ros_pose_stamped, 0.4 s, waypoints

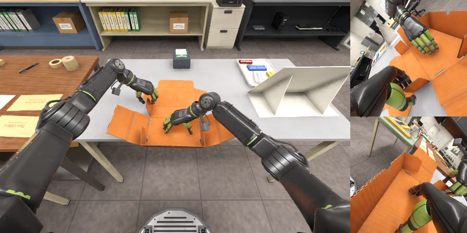R 481 -15 795, 1 4 -100, 6 100 4, 96, tips 15 -13 123, 21 104 125, 4 105 126, -12 107 121, -28 104 102. L 632 138 842, 12 0 -99, 0 100 0, 29, tips 15 -24 124, 21 -69 125, 4 -68 125, -12 -69 122, -27 -72 109. Base. Head 0 50. Camera 96 -1 1363, 64 0 -77, 0 -100 0
right_pose: {position: {x: 0.4812, y: -0.0151, z: 0.7947}, orientation: {x: 0.032, y: 0.999, z: 0.021, w: 0.007}}
right_gripper: {position: 0.0960}
right_thumb: {thumb_x: 0.0153, thumb_y: -0.0134, thumb_z: 0.1226}
right_index: {index_x: 0.0210, index_y: 0.1042, index_z: 0.1247}
right_middle: {middle_x: 0.0045, middle_y: 0.1054, middle_z: 0.1257}
right_ring: {ring_x: -0.0125, ring_y: 0.1065, ring_z: 0.1214}
right_little: {little_x: -0.0284, little_y: 0.1042, little_z: 0.1023}
left_pose: {position: {x: 0.6321, y: 0.1376, z: 0.8418}, orientation: {x: 0.000, y: 0.998, z: -0.002, w: 0.062}}
left_gripper: {position: 0.0293}
left_thumb: {thumb_x: 0.0155, thumb_y: -0.0245, thumb_z: 0.1241}
left_index: {index_x: 0.0209, index_y: -0.0692, index_z: 0.1252}
left_middle: {middle_x: 0.0040, middle_y: -0.0685, middle_z: 0.1252}
left_ring: {ring_x: -0.0124, ring_y: -0.0687, ring_z: 0.1217}
left_little: {little_x: -0.0275, little_y: -0.0716, little_z: 0.1094}
base: {forward: 0.0000, left: 0.0000, turn_left: 0.000}
head: {pan: 0.000, tilt: 0.874}

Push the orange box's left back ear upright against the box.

right_pose: {position: {x: 0.4797, y: -0.0168, z: 0.7782}, orientation: {x: 0.034, y: 0.999, z: 0.011, w: 0.000}}
right_gripper: {position: 0.0888}
right_thumb: {thumb_x: 0.0143, thumb_y: -0.0059, thumb_z: 0.1246}
right_index: {index_x: 0.0211, index_y: 0.1056, index_z: 0.1237}
right_middle: {middle_x: 0.0016, middle_y: 0.1114, middle_z: 0.1255}
right_ring: {ring_x: -0.0125, ring_y: 0.1066, ring_z: 0.1214}
right_little: {little_x: -0.0284, little_y: 0.1043, little_z: 0.1022}
left_pose: {position: {x: 0.6328, y: 0.1374, z: 0.8408}, orientation: {x: 0.000, y: 0.998, z: -0.002, w: 0.062}}
left_gripper: {position: 0.0172}
left_thumb: {thumb_x: 0.0146, thumb_y: -0.0301, thumb_z: 0.1242}
left_index: {index_x: 0.0209, index_y: -0.0615, index_z: 0.1253}
left_middle: {middle_x: 0.0040, middle_y: -0.0607, middle_z: 0.1252}
left_ring: {ring_x: -0.0124, ring_y: -0.0608, ring_z: 0.1217}
left_little: {little_x: -0.0275, little_y: -0.0634, little_z: 0.1094}
base: {forward: 0.0000, left: 0.0001, turn_left: 0.000}
head: {pan: 0.002, tilt: 0.873}
